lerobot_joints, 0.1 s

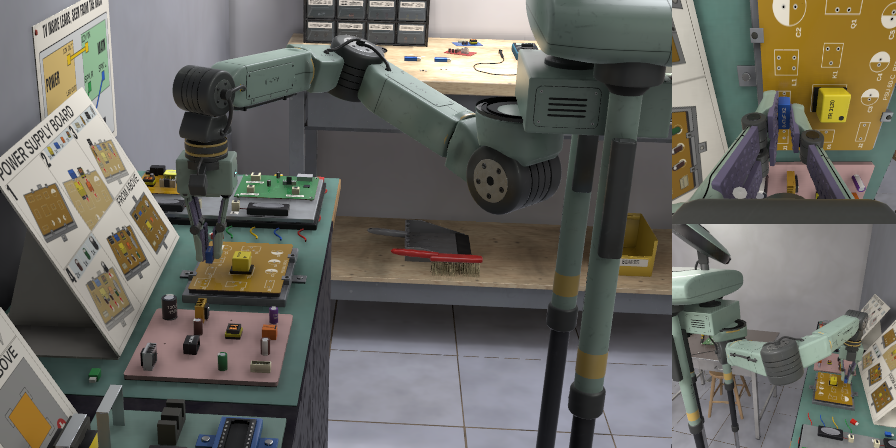R joints 44 106 -82 106 -72 93 -28, 688 91 63, -1 0 -100, -100 -3 1, 10. Torso joints 617. Base. Camera 375 1487 669, 8 -93 -37, -100 -9 2
{"j1.pos": 44.1, "j2.pos": 106.4, "j3.pos": -82.1, "j4.pos": 105.7, "j5.pos": -71.9, "j6.pos": 93.1, "j7.pos": -28.3, "grip.pos": 8, "t1.pos": 617.4, "forward.pos": 0.0, "left.pos": 0.0, "turn_left.pos": 0.0}

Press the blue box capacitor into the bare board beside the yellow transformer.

{"j1.pos": 44.1, "j2.pos": 106.3, "j3.pos": -82.1, "j4.pos": 105.8, "j5.pos": -71.9, "j6.pos": 93.0, "j7.pos": -28.4, "grip.pos": 0, "t1.pos": 617.3, "forward.pos": 0.0, "left.pos": 0.0, "turn_left.pos": 0.0}
